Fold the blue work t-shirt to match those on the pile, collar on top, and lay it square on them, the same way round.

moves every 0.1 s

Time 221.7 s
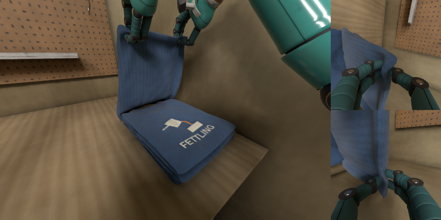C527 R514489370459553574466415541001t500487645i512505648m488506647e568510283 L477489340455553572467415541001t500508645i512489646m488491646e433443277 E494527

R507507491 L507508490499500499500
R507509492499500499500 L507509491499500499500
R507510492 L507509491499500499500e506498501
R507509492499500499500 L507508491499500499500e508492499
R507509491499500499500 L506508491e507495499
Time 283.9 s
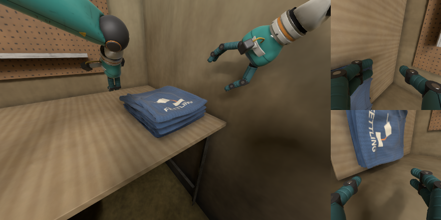C527 R548515346463564567459423550096t500443646i512556647m488556647e597528259 L442525366453559566463420546059t500539646i512463647m488463647e421463278 E494527

R499492496 L505478481495500496500t500524500i500475500m500475500
R499492495 L506477480495500496500m500484500
R499492495 L506478479495499496500e491479494
R499492496 L507479480495499496500
R499492496 L508479480495500496500
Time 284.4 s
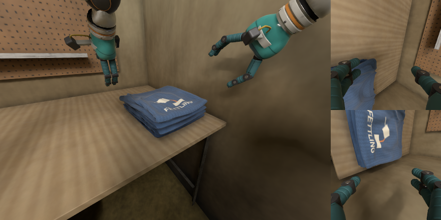C527 R547510343463564567459424550098t500442646i512557647m488557647e597526260 L445513355458568560456427553098t500558646i512443647m488443647e415453274 E494527

R498493496 L508481479495500497500
R498493496 L509481479496500497500
R499493497 L509482479496500497500
R499493497 L510481479496500497500
R498494496 L510483478496500497500
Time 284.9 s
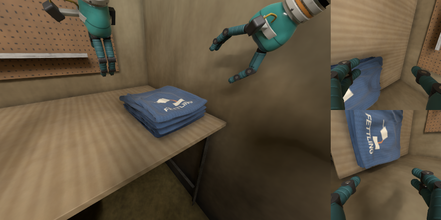C527 R546507341463564567459424550098t500442646i512557647m488557647e597525262 L451503344462575554452434558099t500559646i512443647m488443647e411446271 E494527

R498494496 L511483477496500497500
R498493497 L511484477496500497500
R498494497 L512483477496500497500
R499495497 L513485477496500497500e501486495
R499495497 L513486477496499498500
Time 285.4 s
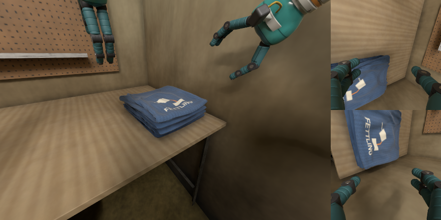C527 R545503339463564567459424550098t500442646i512557647m488557647e597523263 L457494331467581549449441562099t500559646i512443647m488443647e410439268 E494527

R499494498 L512487479497499498500
R498496498 L511489481497500498500
R499497499 L508492486498500498500
R499498499 L505495490498500499500
hold
